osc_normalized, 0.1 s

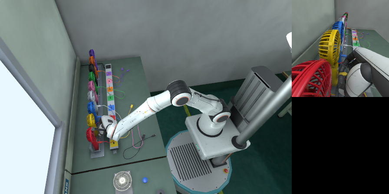R 792 -184 63, 53 -11 -84, -22 -98 -1, 0, tips 22 55 153, 27 82 157, 9 65 89, -14 61 79, -32 59 72. Base. Camera 615 476 1137, -15 -62 -77, -97 25 -1

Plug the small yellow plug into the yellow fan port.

[0.000, 0.000, 0.000, 0.000, 0.000, 0.000, 1.00, 0.000, -0.007, 0.000, -0.004, 0.007, 0.007, 0.000, 0.000, 0.000, 0.000, 0.000, 0.000, 0.000, 0.000, 0.000, 0.000, 0.000, 0.000]
